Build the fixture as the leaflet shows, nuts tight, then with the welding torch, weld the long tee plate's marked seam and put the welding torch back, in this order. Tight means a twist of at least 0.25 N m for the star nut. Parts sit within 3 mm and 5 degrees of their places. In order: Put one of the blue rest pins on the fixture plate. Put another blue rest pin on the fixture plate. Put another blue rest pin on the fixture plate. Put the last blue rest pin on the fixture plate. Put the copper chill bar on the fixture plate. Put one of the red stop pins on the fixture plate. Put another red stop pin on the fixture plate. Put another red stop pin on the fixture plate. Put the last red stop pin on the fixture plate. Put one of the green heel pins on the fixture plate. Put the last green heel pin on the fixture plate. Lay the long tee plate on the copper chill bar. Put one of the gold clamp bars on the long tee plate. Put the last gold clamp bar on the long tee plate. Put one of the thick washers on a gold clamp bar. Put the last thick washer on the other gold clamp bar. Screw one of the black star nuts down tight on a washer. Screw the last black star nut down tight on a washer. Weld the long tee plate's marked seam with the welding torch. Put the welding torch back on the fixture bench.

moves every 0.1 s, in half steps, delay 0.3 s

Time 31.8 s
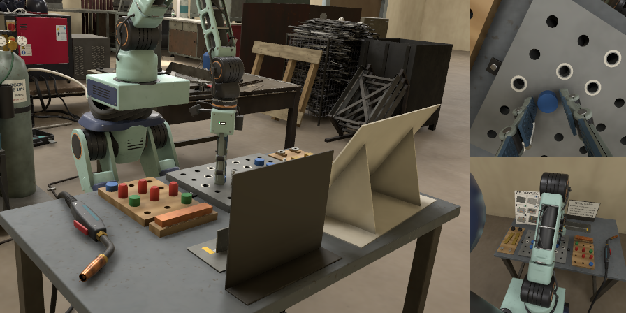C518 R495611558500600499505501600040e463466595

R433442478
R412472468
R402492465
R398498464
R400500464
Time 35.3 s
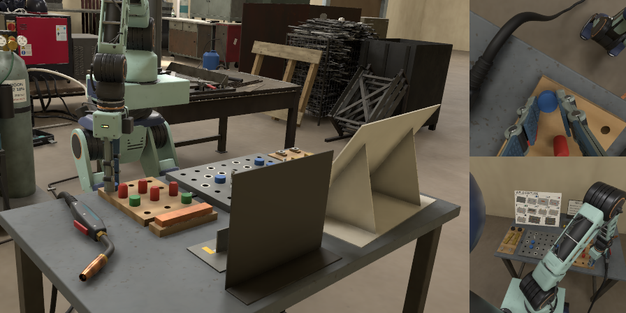C518 R428612533500600500505500600028e425467578

R523424513
R548432527
R571458542
R585484550
R591494552
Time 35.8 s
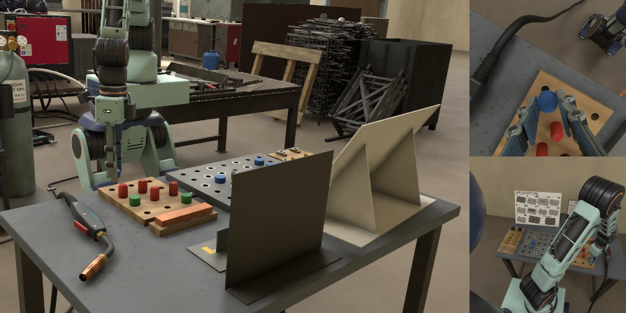C518 R431599535500600499505501600028e427457590

R593498552
R593500552
R591500552
R591500552
R593500552
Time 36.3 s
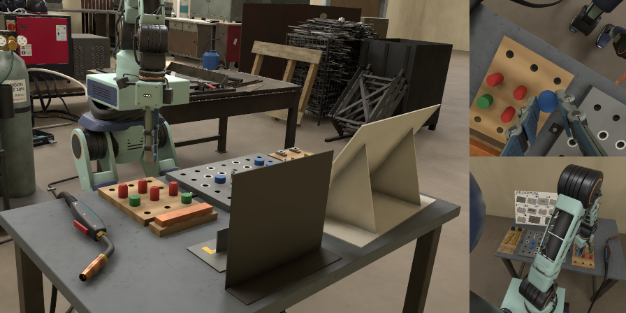C518 R457595550499600499505501600028e439453598

R591502552
R580520547
R564542538
R540550520
R517546507
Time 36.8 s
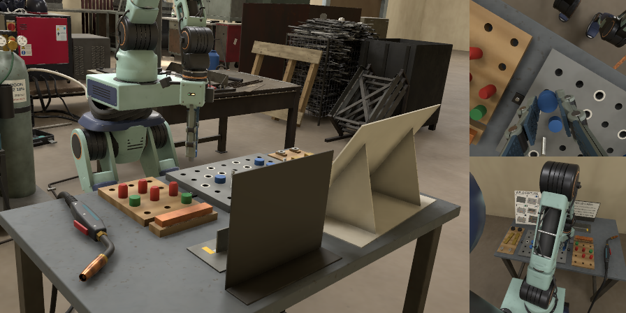C518 R479596563500600499505501600028e451454604

R503530503
hold
R498500499
hold
R500500500
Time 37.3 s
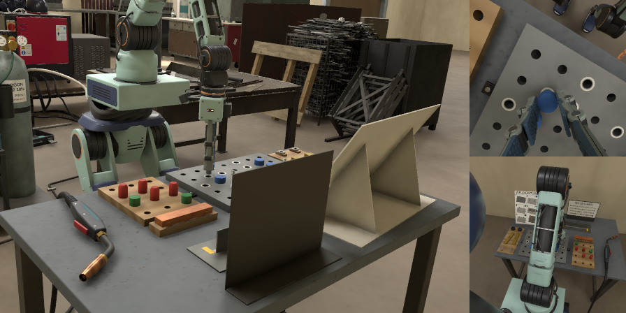C518 R487607567500600500505500600028e458460600

R500502500
R500508500
R500510500
R500510500
R500510500
